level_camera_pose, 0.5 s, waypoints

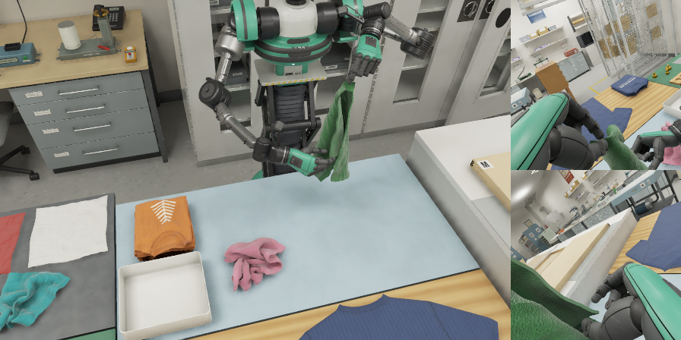R 232 949 1000, 83 26 50, 52 0 -86, 13, tips 15 27 124, 15 67 126, 7 43 74, -10 40 66, -22 39 60. L 281 705 1071, -31 90 -30, 6 34 94, 0, tips 17 -39 123, 18 -54 124, 6 -45 63, -10 -42 56, -22 -41 51. Base. Camera 2077, 0 71 70, 100 1 0
R558737500583526550552500414013t500500500i500500500m500500500r500500500l500500500 L570676518469590470506534594000t500500500i500500500m500500500r500500500l500500500 B500500500

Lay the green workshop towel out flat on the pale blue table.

R562738502583526550552500414014t500499500i500500499l501500500 Lt500482492i502517492m500501500
